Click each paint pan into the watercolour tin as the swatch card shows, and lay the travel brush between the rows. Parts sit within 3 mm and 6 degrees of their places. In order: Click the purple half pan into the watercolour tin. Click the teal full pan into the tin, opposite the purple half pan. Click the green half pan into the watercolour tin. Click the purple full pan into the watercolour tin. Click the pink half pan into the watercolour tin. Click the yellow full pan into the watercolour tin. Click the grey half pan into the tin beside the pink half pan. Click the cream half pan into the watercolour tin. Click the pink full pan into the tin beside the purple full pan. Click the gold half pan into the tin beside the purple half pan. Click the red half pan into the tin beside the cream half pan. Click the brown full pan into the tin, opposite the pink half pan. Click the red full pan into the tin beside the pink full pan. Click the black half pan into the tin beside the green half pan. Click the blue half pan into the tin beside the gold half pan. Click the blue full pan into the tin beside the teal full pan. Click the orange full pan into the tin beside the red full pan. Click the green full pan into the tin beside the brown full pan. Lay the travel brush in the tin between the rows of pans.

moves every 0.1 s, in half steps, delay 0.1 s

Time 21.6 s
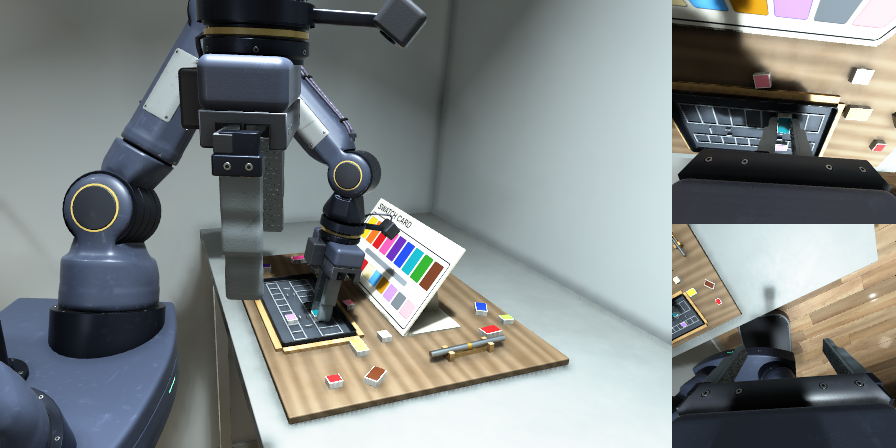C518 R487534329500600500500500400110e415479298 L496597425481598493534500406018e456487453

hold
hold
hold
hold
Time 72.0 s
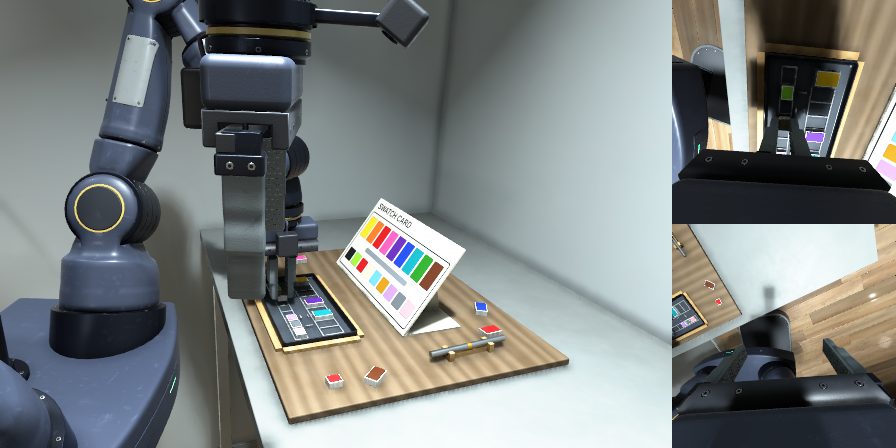C518 R487534329500600500500500400110e416479298 L480596436500600500594500534015e431480458

L498512499
L498512499
L497514501
L497520501
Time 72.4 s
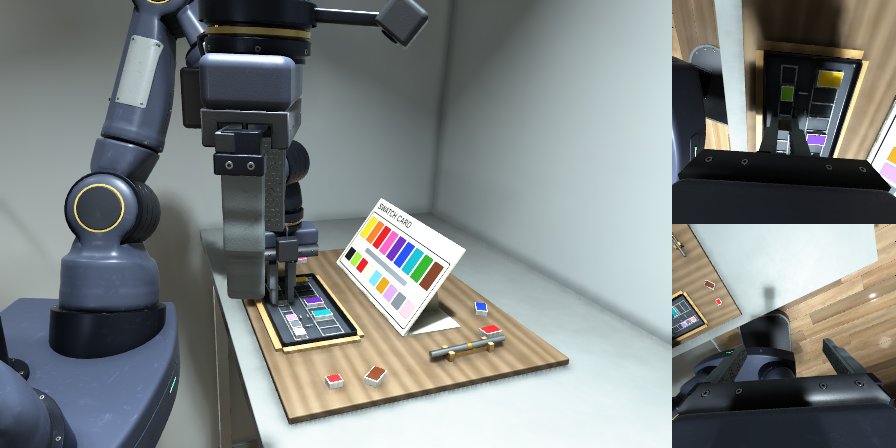C518 R487534329500600500500500400110e416478298 L480597436500600500594500534015e433480458

L497522501
hold
hold
L497510501
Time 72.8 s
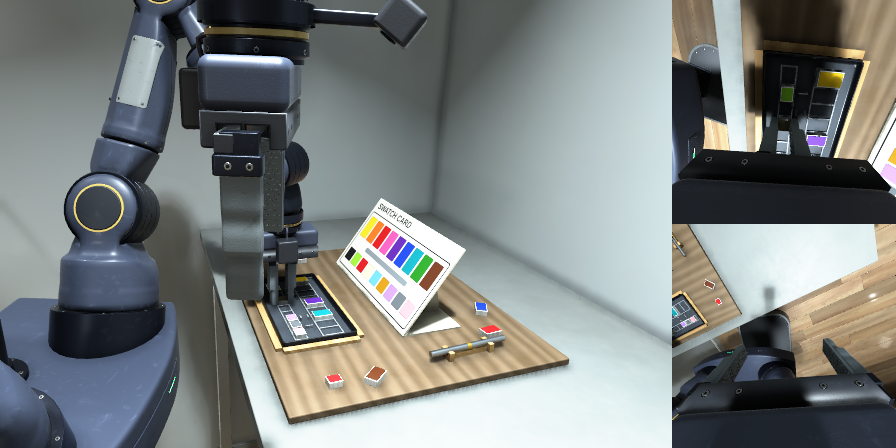C518 R487534329500600500500500400110e416478298 L480598436500600500594500534015e434480458

L497502501502498501510
L497500501502498501508
L497500501500500500500
hold
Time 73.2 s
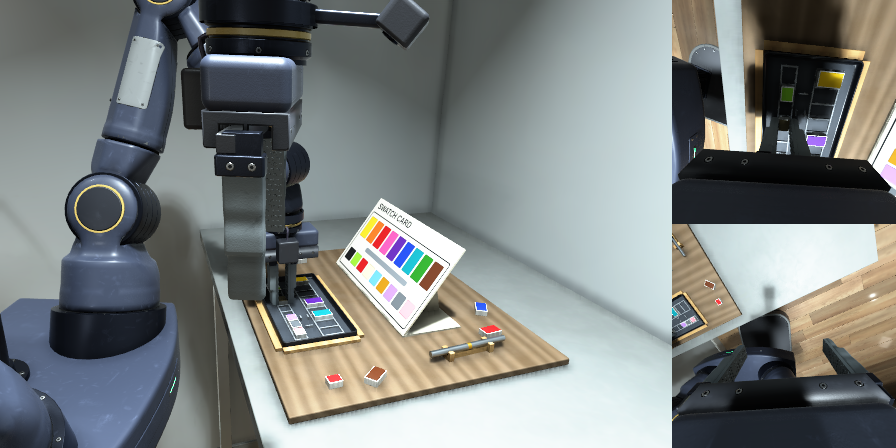C518 R487534329500600500500500400110e416479298 L480598436500600500594500534020e433480458

hold
hold
L498498499
L498488499
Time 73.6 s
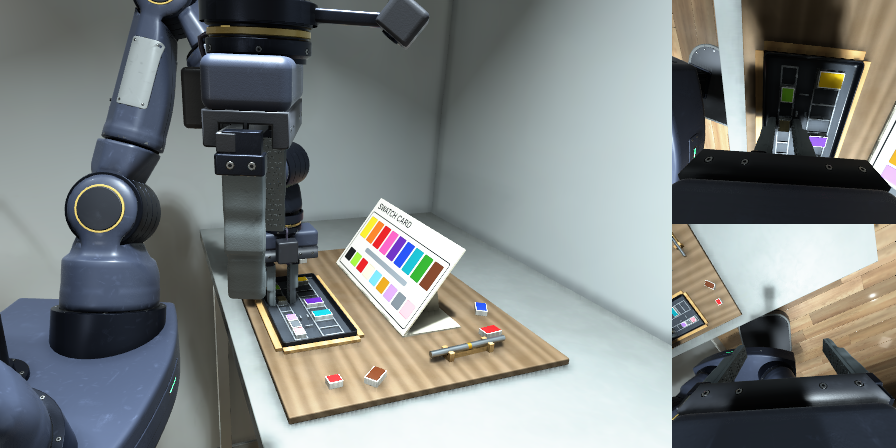C518 R487534329500600500500500400110e416479298 L480598436500600500594500534023e433480458

L499476502
L499460509
L499454521500500500518
L501464548500498500500
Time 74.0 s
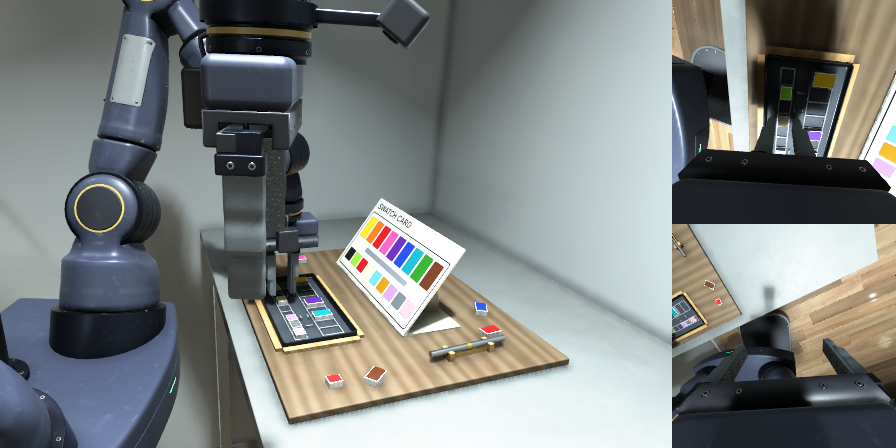C518 R487534329500600500500500400110e416479298 L480591438500600501594500534023e426479459

L504482573500496500500
L506494596500496500500
L506498605500496500500
L506500607500496500500
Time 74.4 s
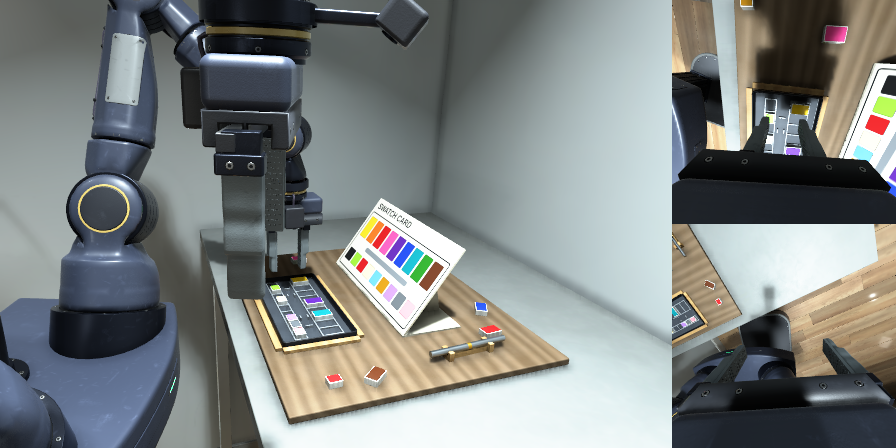C518 R487534329500600500500500400110e416479298 L481589457500600500593500537041e422479459

L507500610500496500500
L507500606
L506502593503498499500
L505508576503498499500
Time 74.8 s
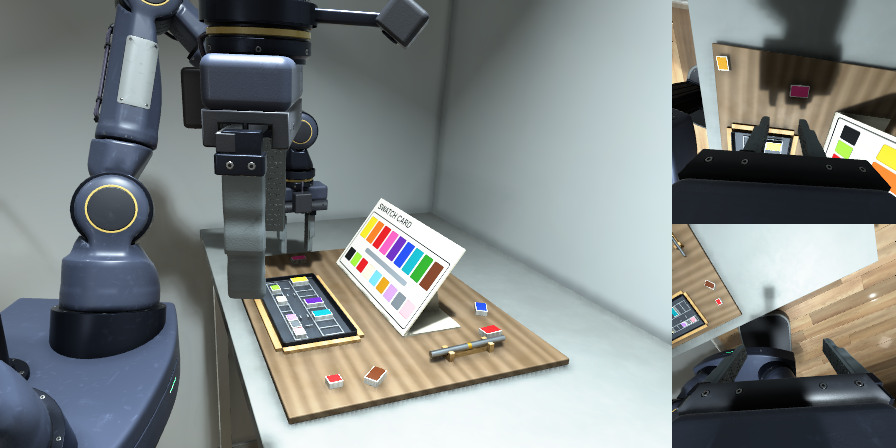C518 R487534329500600500500500400110e415479298 L483589478500600500592500539041e426480461

L502516550
L501518524
L500516507
L498510499
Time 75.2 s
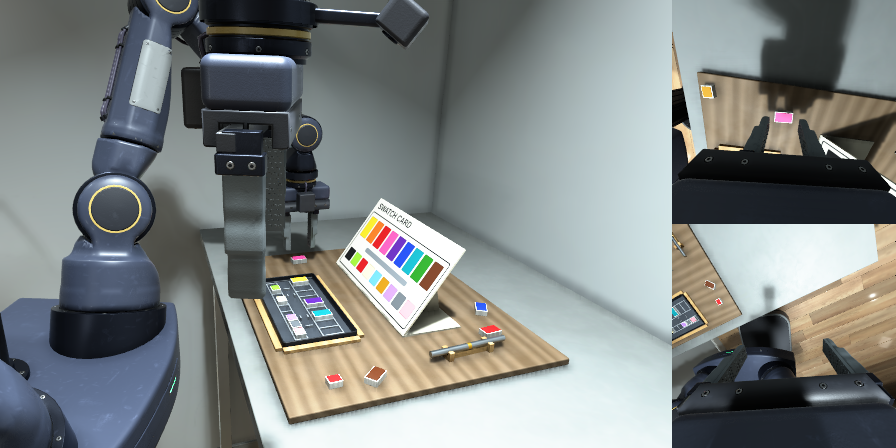C518 R487534329500600500500500400110e415479298 L484592485500600500592500539041e430481463

L498506499
hold
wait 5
L498498496
hold
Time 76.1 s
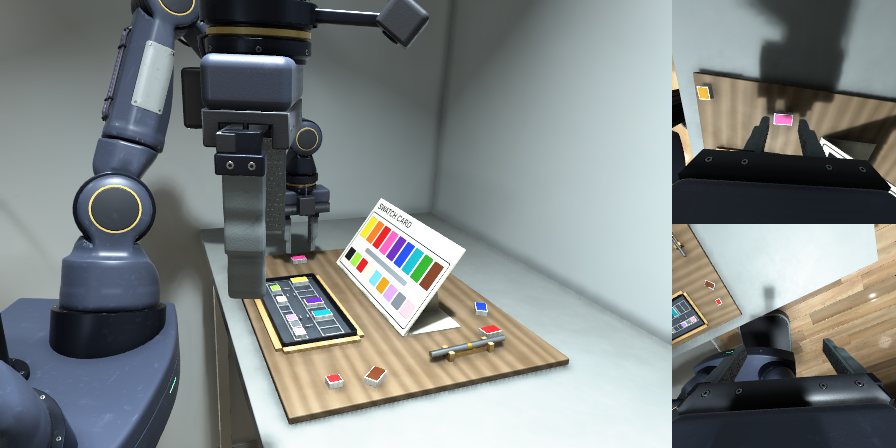C518 R487534329500600500500500400110e416479298 L484593485500600500592500539041e430481463

L498498499
hold
L498500499
L497510498500498500500
L497518498
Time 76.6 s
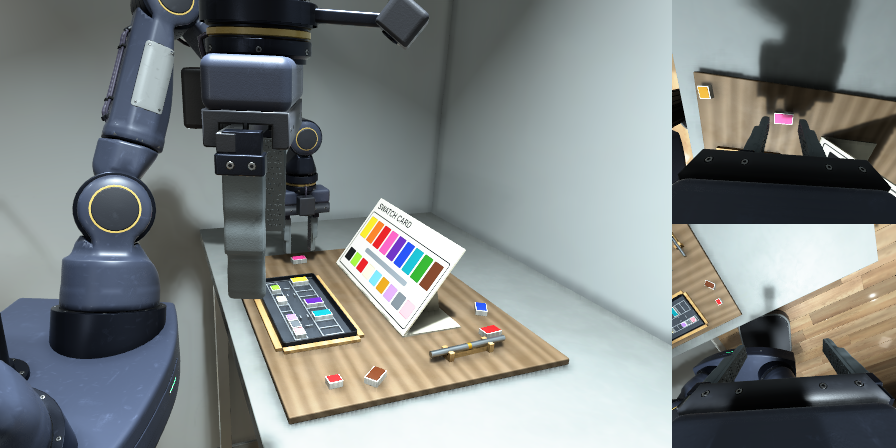C518 R487534329500600500500500400110e416479298 L484594485500600500592500540041e431481463

L497522498
L498520499
L498512499
hold
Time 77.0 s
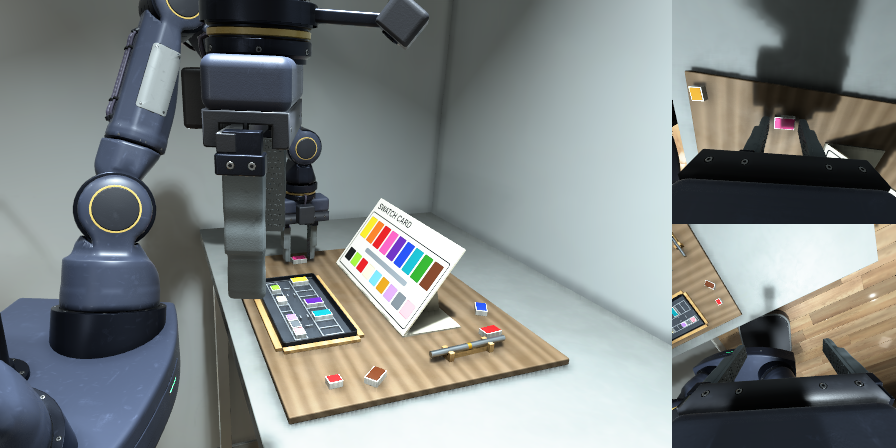C518 R487534329500600500500500400110e416479298 L483598485500600500592500540041e434483465

hold
L498498499500500500460
hold
hold
hold
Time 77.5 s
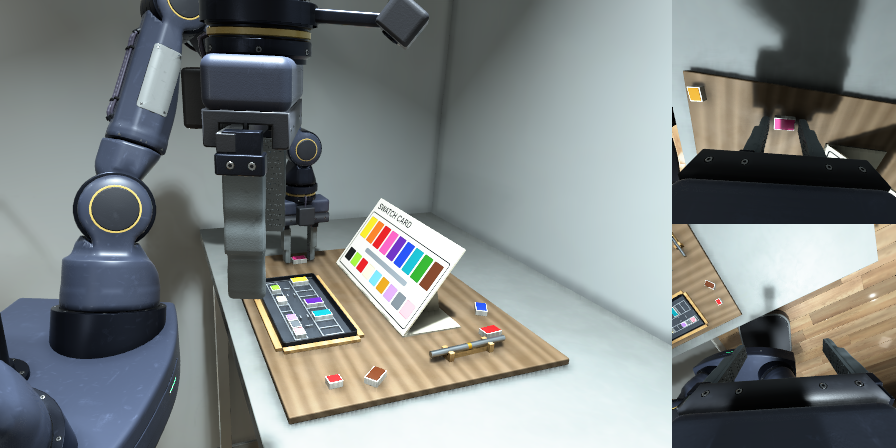C518 R487534329500600500500500400110e416479298 L483598485500600500592500540033e434483465

hold
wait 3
L498490499
L498476499
L500460493
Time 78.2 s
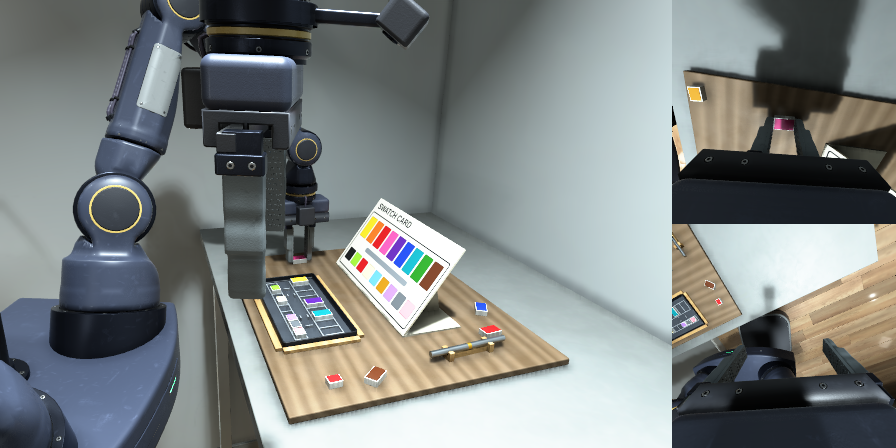C518 R487534329500600500500500400110e416479298 L483597485500600500592500540029e432482464

L500452481
L505462461500502500500
L510478438500504500500
L514492417
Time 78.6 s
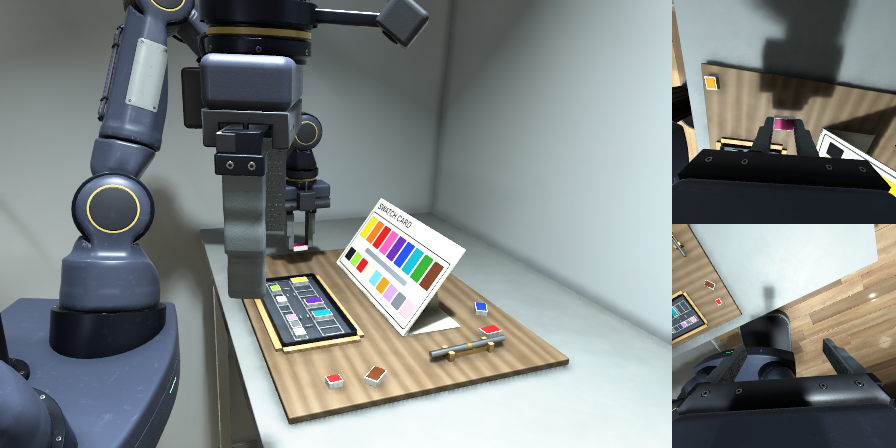C518 R487534329500600500500500400110e416479298 L484589479500600500592500539029e427480461

L518496403498504499500
L519498394498506499500
L517500393
L514500401500504500500
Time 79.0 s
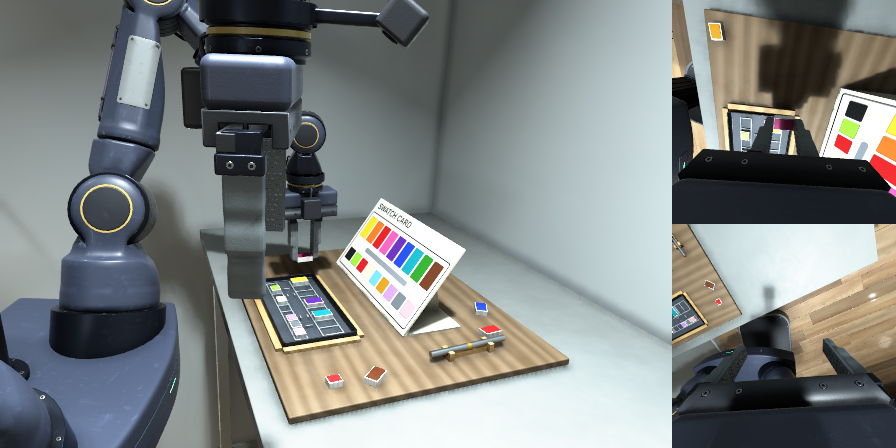C518 R487534329500600500500500400110e416479298 L488588459500600500593500536029e429479460

L515502411e532504498
L511510436
L505520461
L501522479498502499500
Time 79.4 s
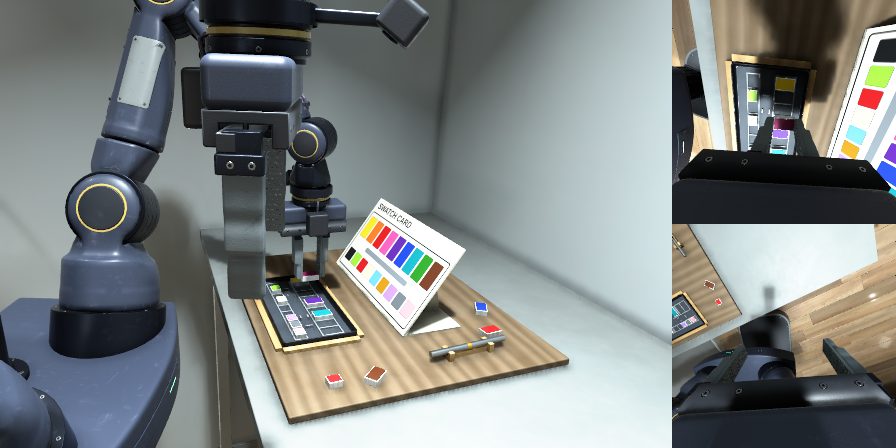C518 R487534329500600500500500400110e416478298 L491590443500600501594500535029e435480459

L500518493
L498510499
L497504501
hold
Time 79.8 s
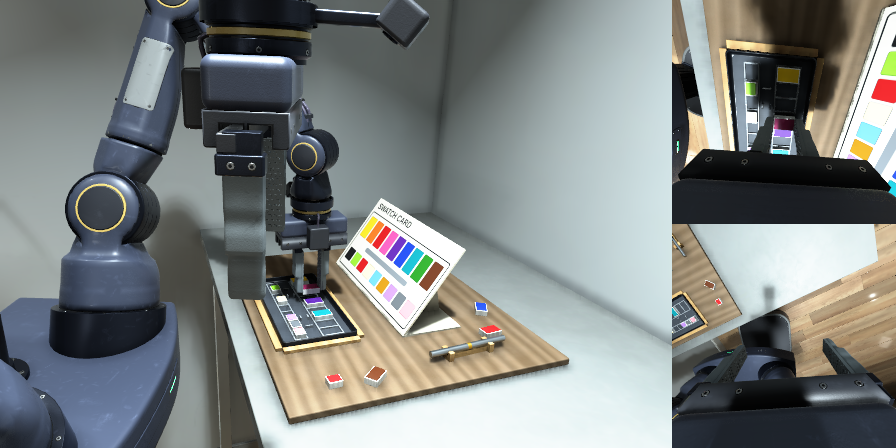C518 R487534329500600500500500400110e415478298 L491594441500600500594500534029e438481459

hold
L500504500
L499510497498500499500
L499512497
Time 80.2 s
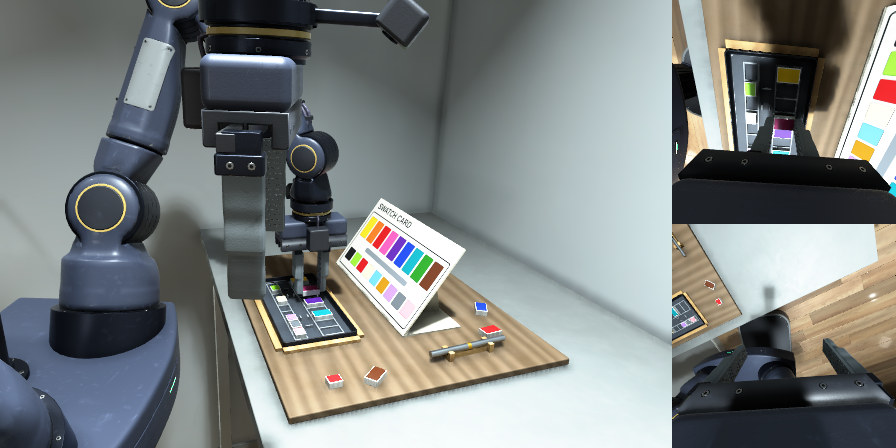C518 R487534329500600500500500400110e415478298 L492595441500600500594500534029e438481459

L498512499
L497512501
L497514501
L497514501
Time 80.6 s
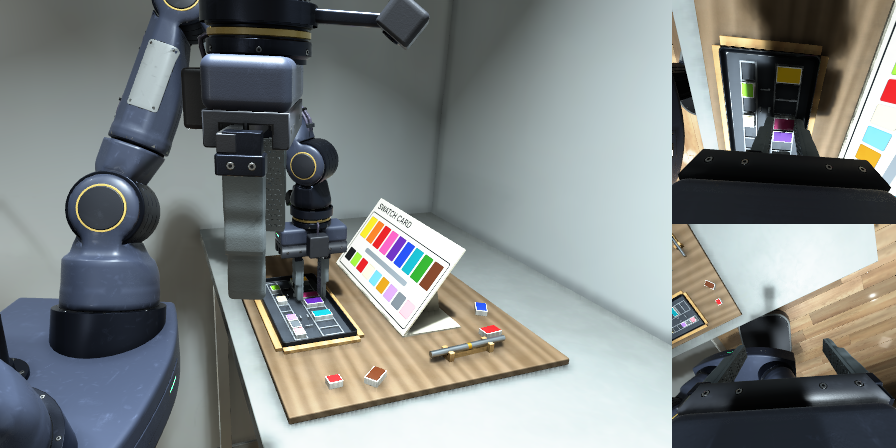C518 R487534329500600500500500400110e416478298 L492597440501600499594500534029e440482459

L497520501
L497522501
L497520501
hold
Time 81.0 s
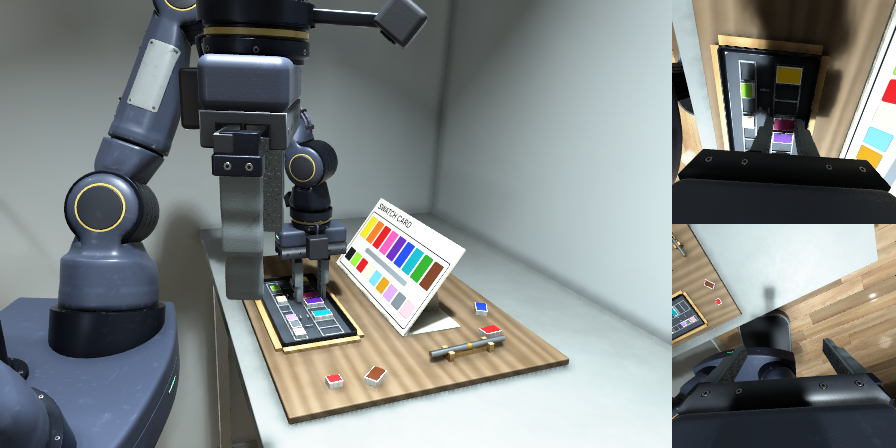C518 R487534329500600500500500400110e415478298 L491598440501600500594499534029e441482459

hold
L497508501
L497502501499500502510
L497500501499500502508
hold
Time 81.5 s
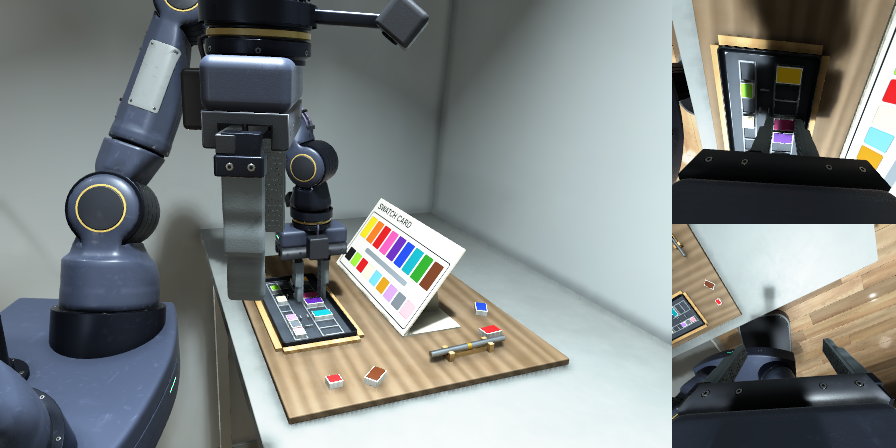C518 R487534329500600500500500400110e415479298 L491598440500600499594500534029e441482459

hold
L498496499
L498486499
L497474501500500500490
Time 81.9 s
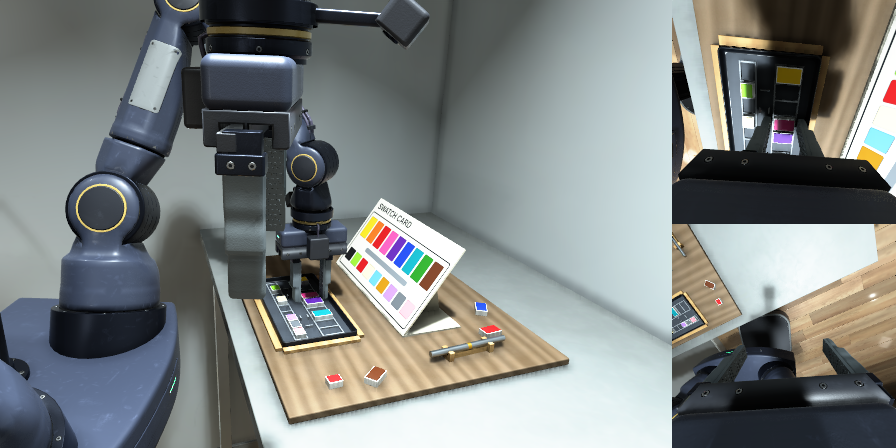C518 R487534329500600500500500400110e416478298 L491597440500600499594500534037e440482459

L489460510
L478454520500498500500
L458466542500496500500
L439484564500496500500
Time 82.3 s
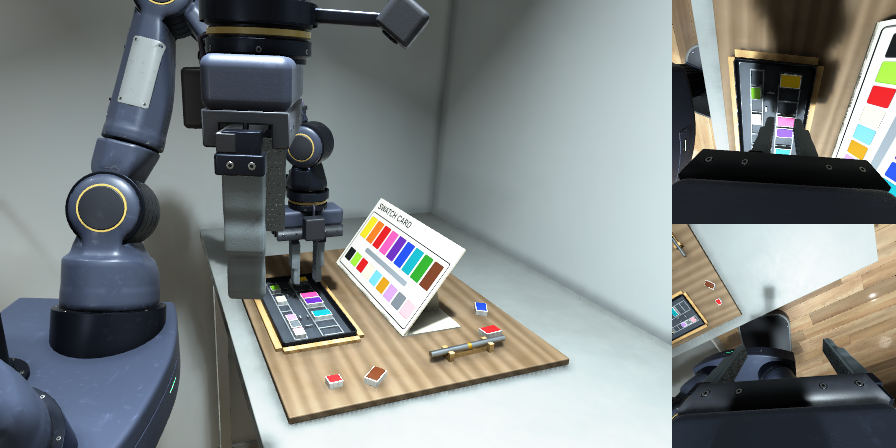C518 R487534329500600500500500400110e415478298 L487589445500600499594500535027e429479459

L427494577500494500500
L422498581502494501500
L417500585502492501500
L418500583502492501500
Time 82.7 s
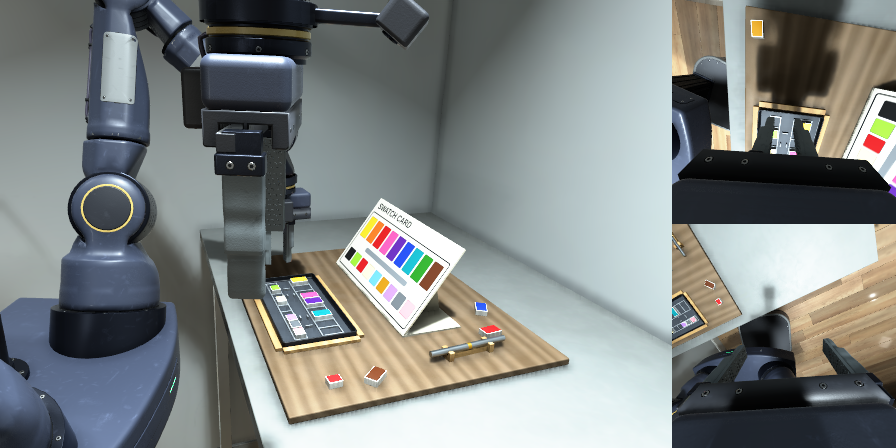C518 R487534329500600500500500400110e416478298 L471588462500600499592500540027e413478457

L420500584502492501500
L428502575
L439508564502496501500
L456514544
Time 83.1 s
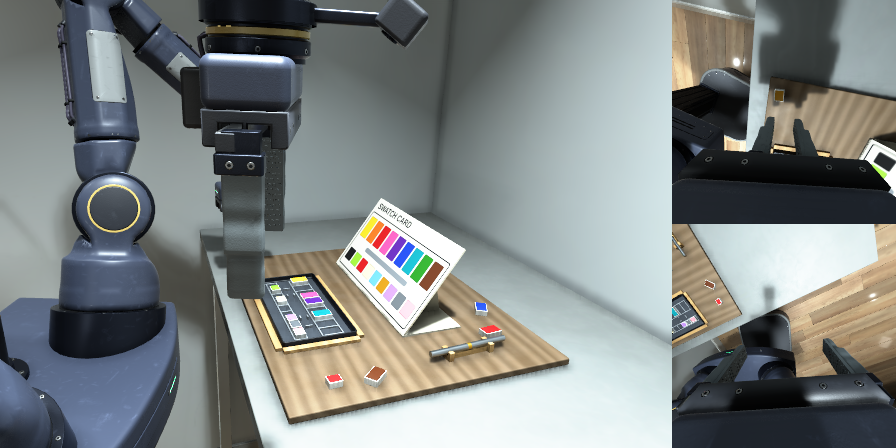C518 R487534329500600500500500400110e416478298 L456589478500600499590500544027e405477453

L475518525
L491518511
L498514503
L500508500
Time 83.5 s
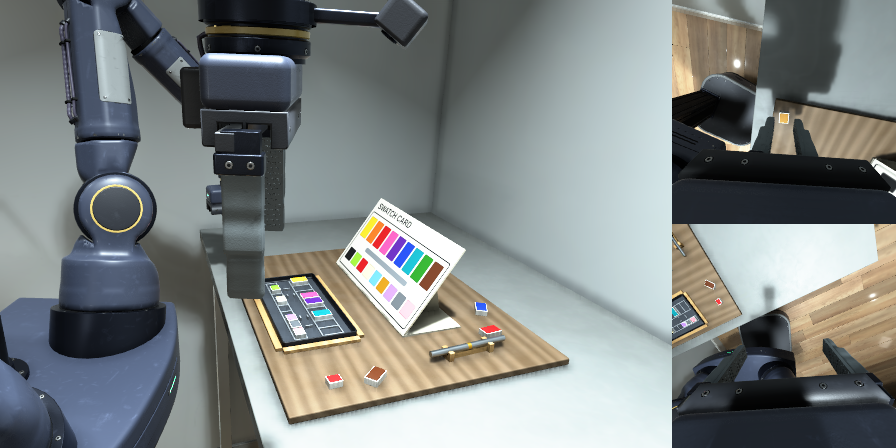C518 R487534329500600500500500400110e415478298 L453593481500600500590500544027e407477454

hold
hold
hold
L498508499
L499518497
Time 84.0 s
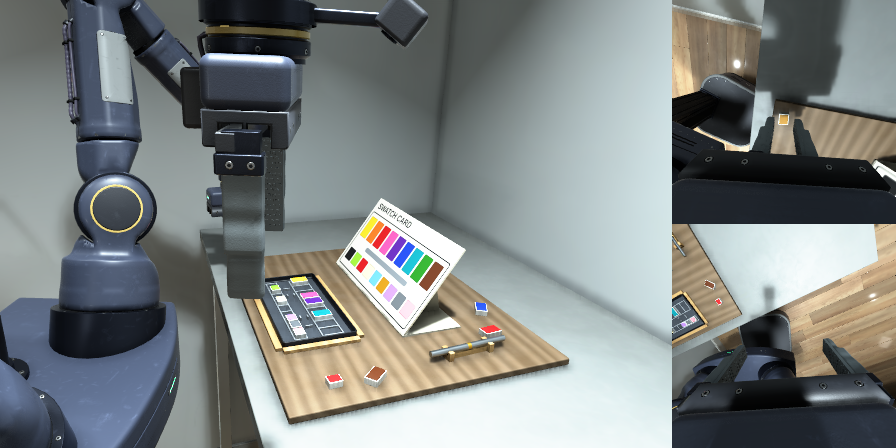C518 R487534329500600500500500400110e416478298 L453594481500600500590500544027e408477454

L499524497
L498522499
hold
hold
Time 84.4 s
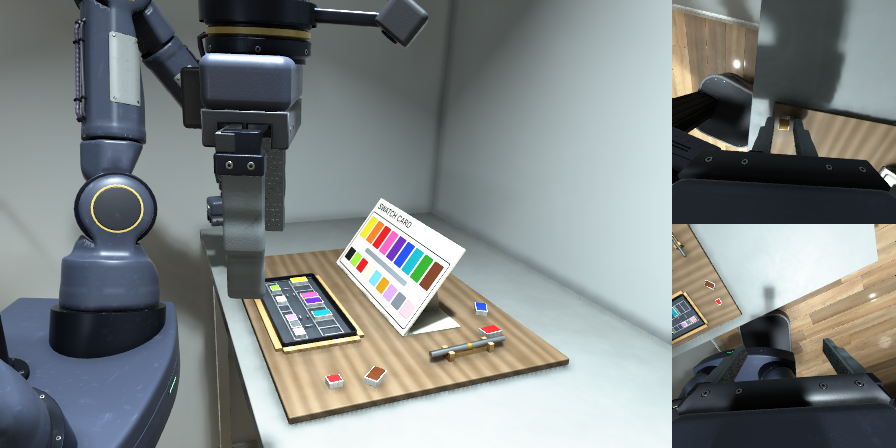C518 R487534329500600500500500400110e415478298 L453598481499600500590500544027e413477456

hold
L498500499501500498473
hold
hold
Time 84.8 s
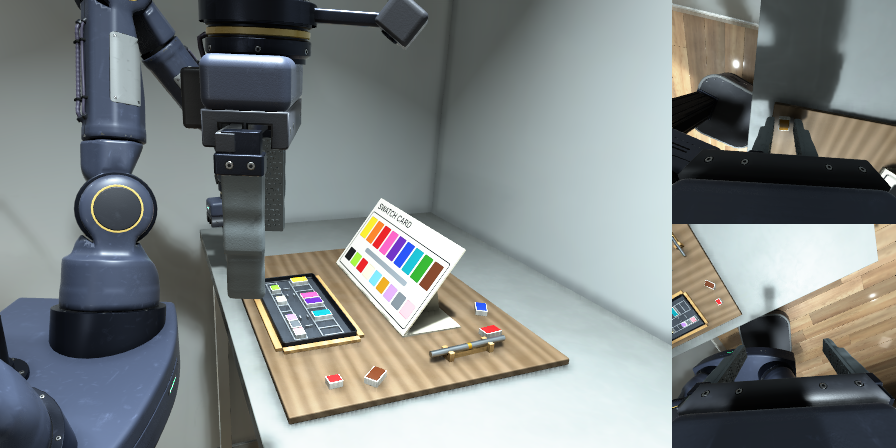C518 R487534329500600500500500400110e416478298 L453598481500600500590500544027e412477456

L500500500
hold
hold
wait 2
L500488500
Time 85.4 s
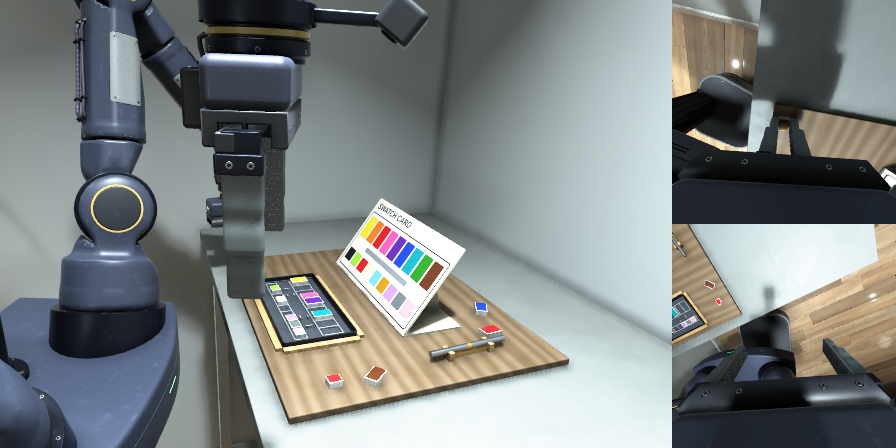C518 R487534329500600500500500400110e416478298 L453598481500600500590500544015e412477456

L499476497
L504460490
L511454479
L524462454497502501500
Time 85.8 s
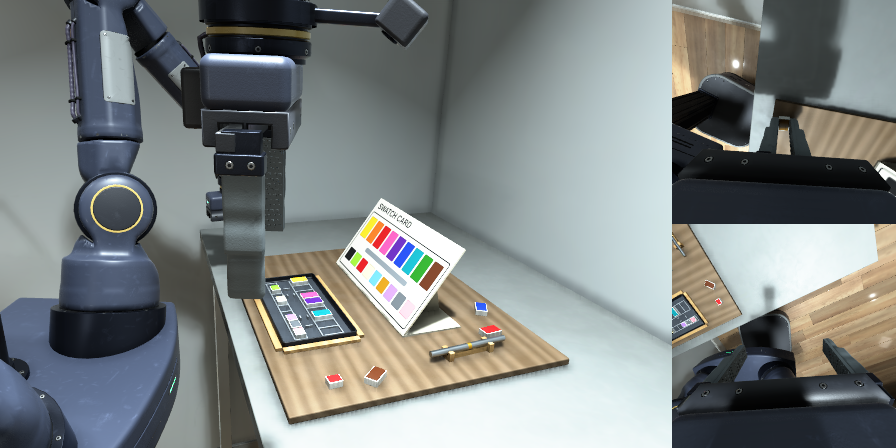C518 R487534329500600500500500400110e416478298 L454592480500600501590499544015e405477453

L535480432497504501500
L545492415500506500500
L551498407500506500500
L554500402500506500500
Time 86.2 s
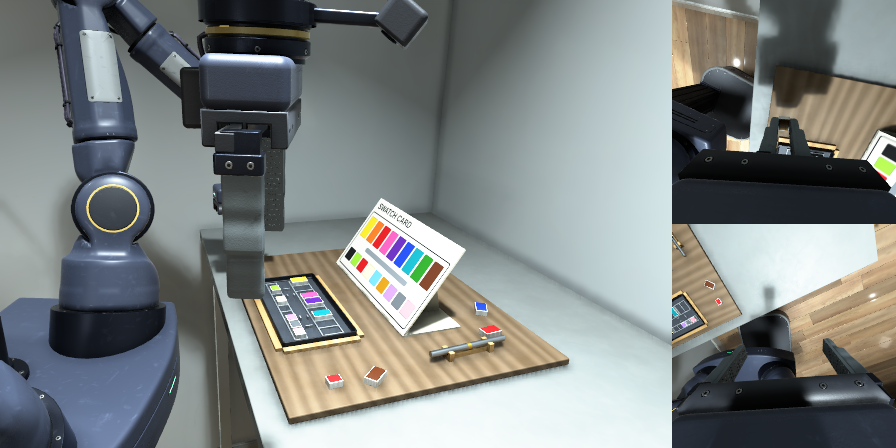C518 R487534329500600500500500400110e416478298 L462588465500600501591500541015e406477455

L554500402498506499500
L554500402498506499500
L555500400498506499500
L552502405498506499500
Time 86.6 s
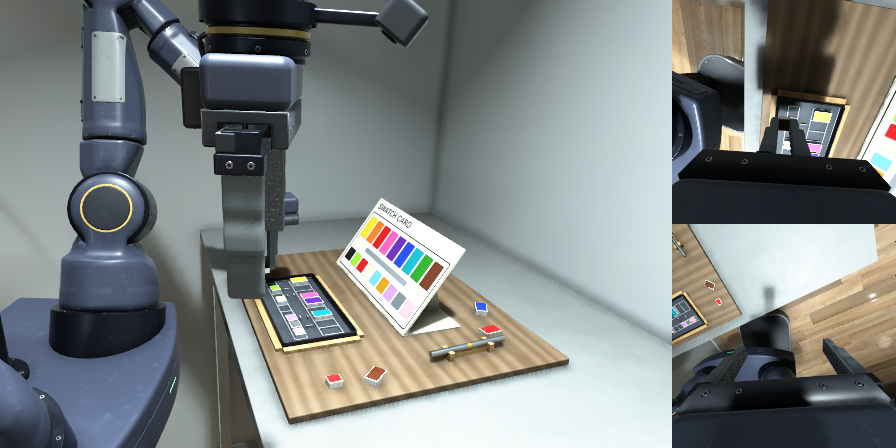C518 R487534329500600500500500400110e415478298 L473588444500600501593500537015e419478459

L548504415498504499500
L538510432
L524518454498502499500
L512520477
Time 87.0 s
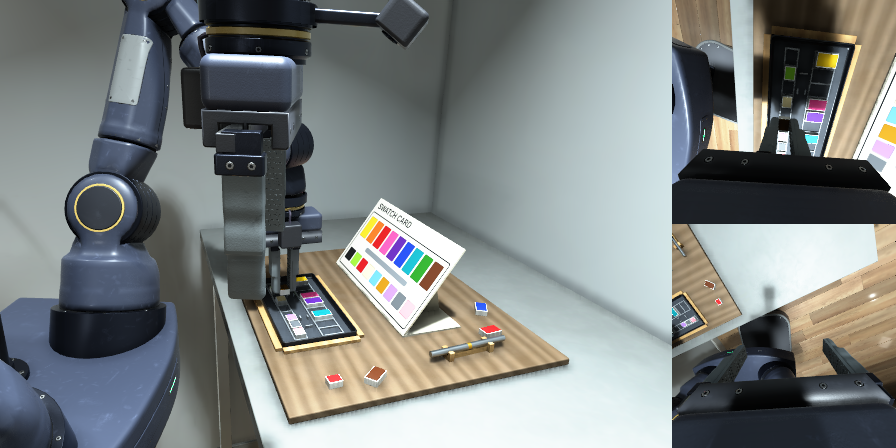C518 R487534329500600500500500400110e415478298 L482590428500600500594500535015e434480458

L503518492
L500512500
L499506502
L500502500
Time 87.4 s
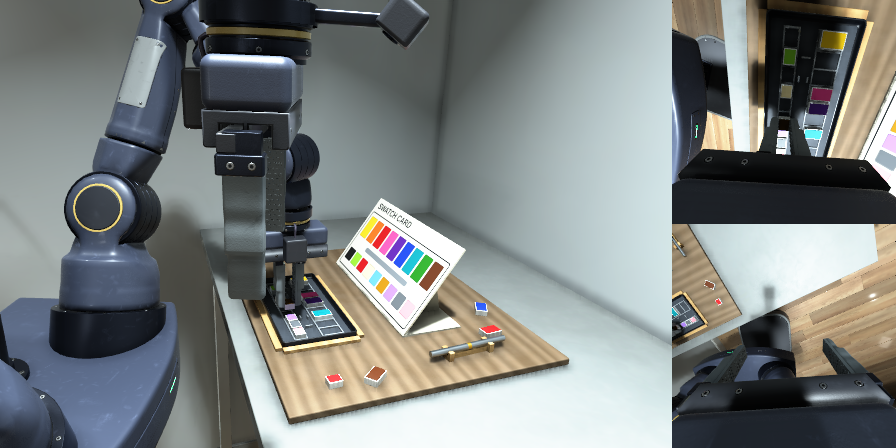C518 R487534329500600500500500400110e415478298 L484594426500600500594500534015e437480458

L498500499
hold
hold
L497504501
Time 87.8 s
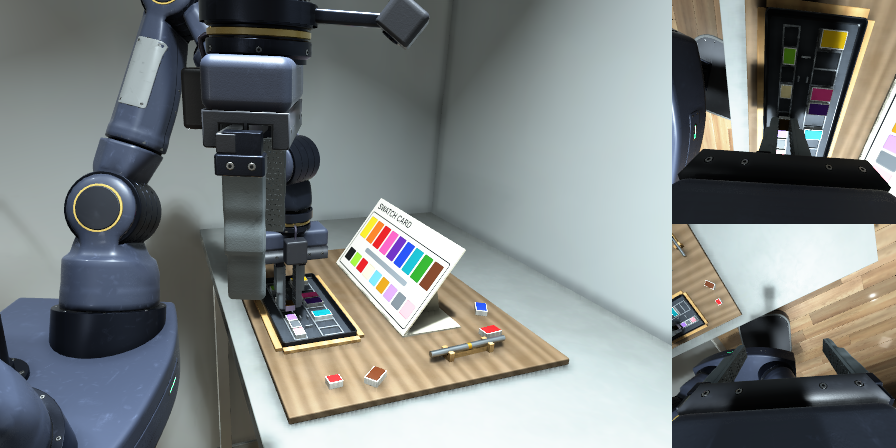C518 R487534329500600500500500400110e416478298 L484594426500600500594500534015e437480458

L497510501
L497512501
L498512499
L498512499
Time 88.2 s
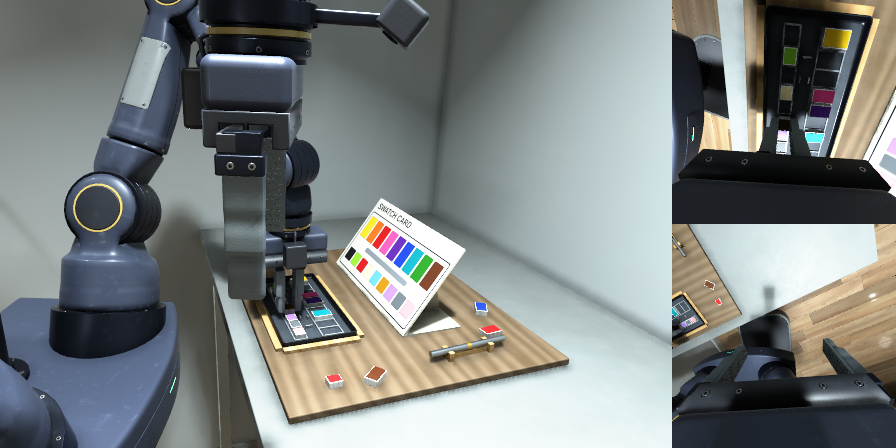C518 R487534329500600500500500400110e416478298 L484596426500600500594500534015e439481457

L498512499
L497514501
L497520501
L497522501
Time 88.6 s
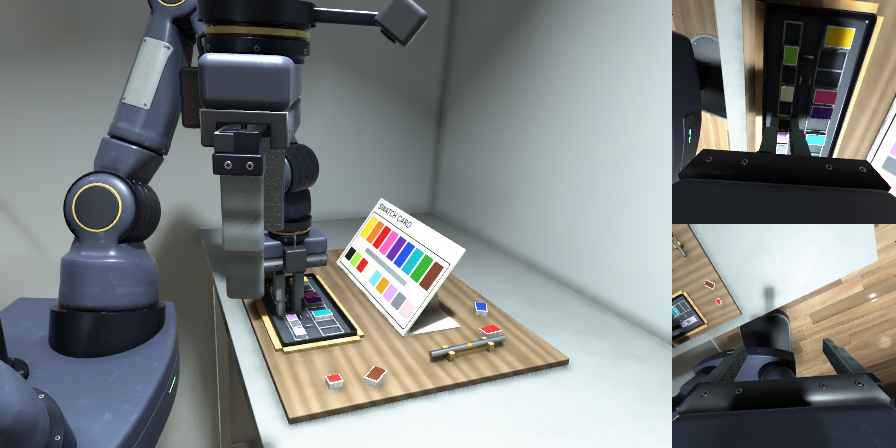C518 R487534329500600500500500400110e416478298 L484597426501600500594499534016e441481457

hold
hold
L499518502
L499520502
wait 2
L497510501
L497502501500500500510
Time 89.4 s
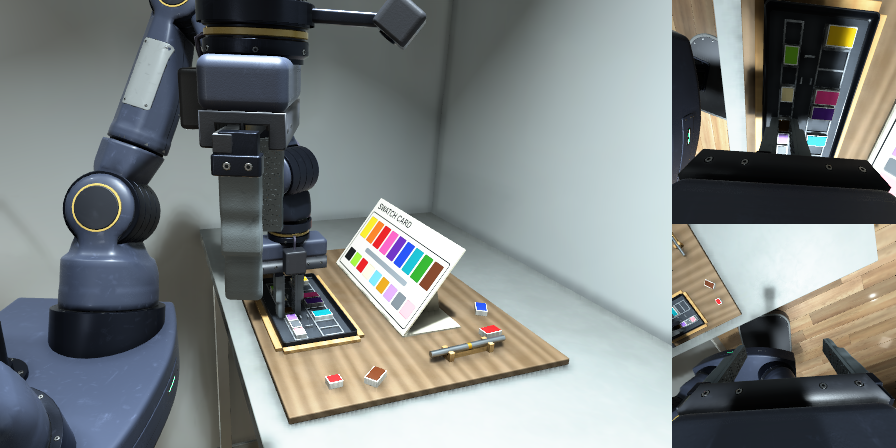C518 R487534329500600500500500400110e415478298 L483598426500600500594500534015e441481457

L497500501500500500508
hold
hold
hold
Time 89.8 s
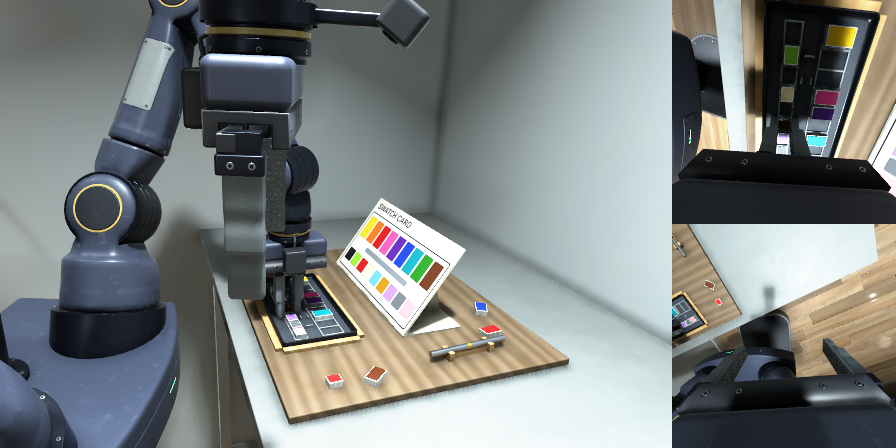C518 R487534329500600500500500400110e416478298 L483598426500600500594500534023e441481457

hold
L498496499
L498486499
L500478500
L499482502
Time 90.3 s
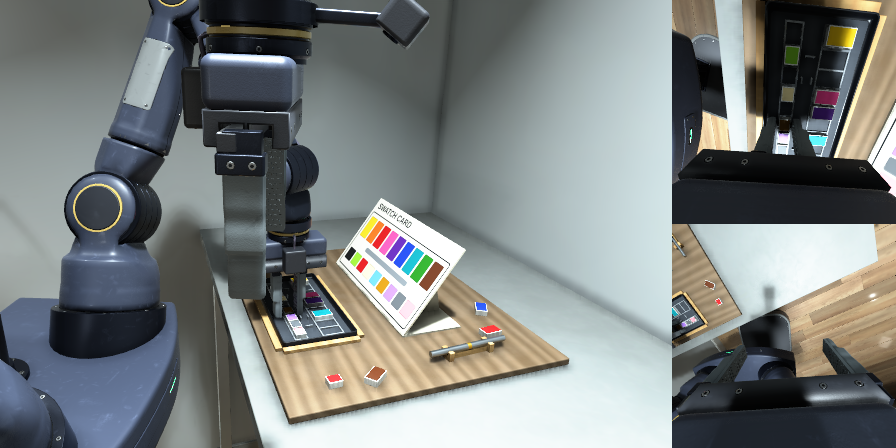C518 R487534329500600500500500400110e416478298 L483596426500600500594500534023e439481457

L499490502
hold
hold
L498500499500500500486
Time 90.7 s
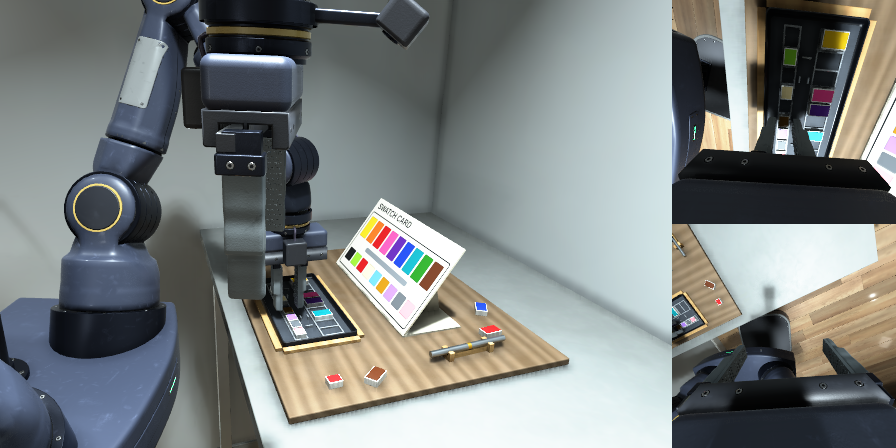C518 R487534329500600500500500400110e416478298 L483595426500600500594500534023e438480457

hold
hold
hold
hold
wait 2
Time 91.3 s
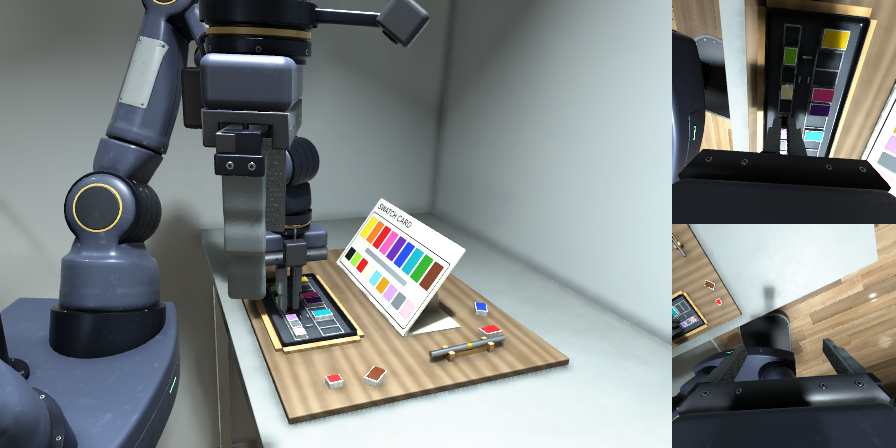C518 R487534329500600500500500400110e416478298 L483595426500600500594500534008e438480457

L497500501
L497504501
L499508502
L500512500
L498512499
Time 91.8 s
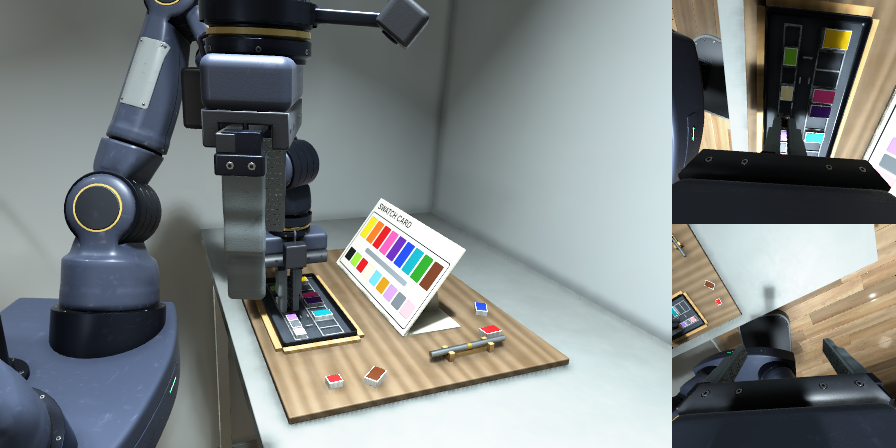C518 R487534329500600500500500400110e416478298 L483596426500600500594500534008e439481457

L498516499
L498520499
L497522501
L498522499
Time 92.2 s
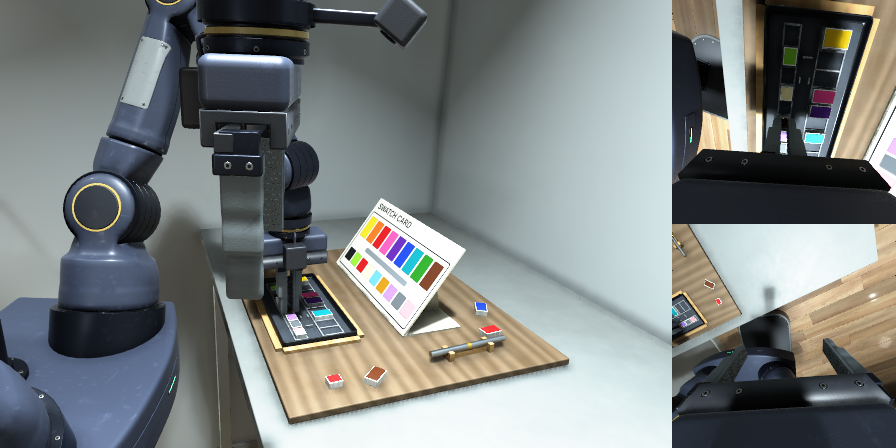C518 R487534329500600500500500400110e416478298 L484596426500600500594499534008e439481457

hold
hold
L497510501
L497500501
L497490501
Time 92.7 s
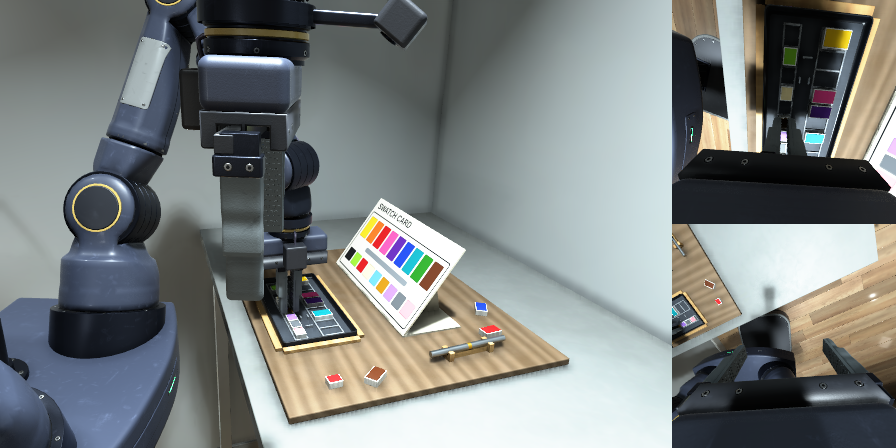C518 R487534329500600500500500400110e415479298 L484596426500600500594500534008e439481457

L498478499500500500519
L502466489500504500500
L509462477500514500500
L517472461500534500500
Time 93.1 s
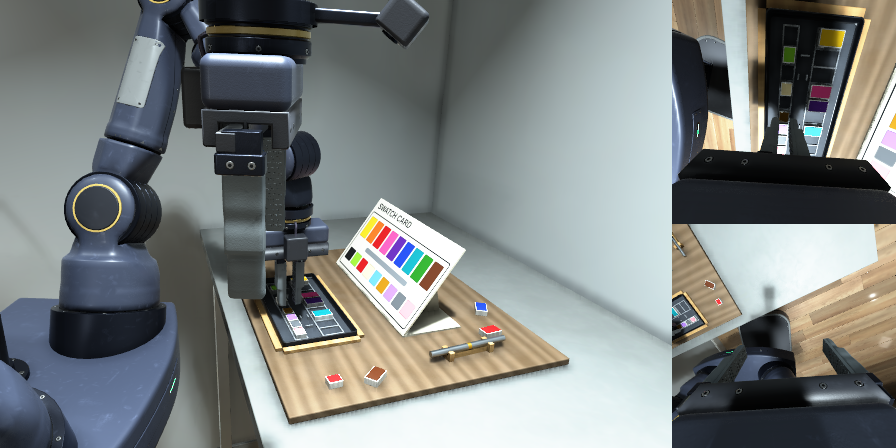C518 R487534329500600500500500400110e416478298 L484590424500600500595500530027e436480457

L522486445500554500500
L526498436500572500500
L528500432500582500500e560518490
L529500431498586499500e563522490
